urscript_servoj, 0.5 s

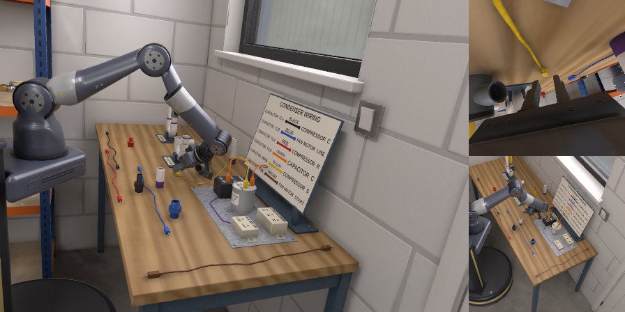R joints 59 70 62 33 88 32, 389 -319 35, 19 74 -65, -97 25 0, 28. Torso joints 500. Base. Camera -786 -927 517, 90 31 -30, 36 -93 12
servoj([1.0368, 1.2244, 1.0809, 0.5715, 1.5371, 0.5512])
rq_move(189)
set_torso([0.500])
set_base([0.000, 0.000, 0.0000])

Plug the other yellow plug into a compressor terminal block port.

servoj([1.0380, 1.2596, 1.0767, 0.5830, 1.5011, 0.5400])
rq_move(254)
set_base([0.000, 0.000, -0.0002])
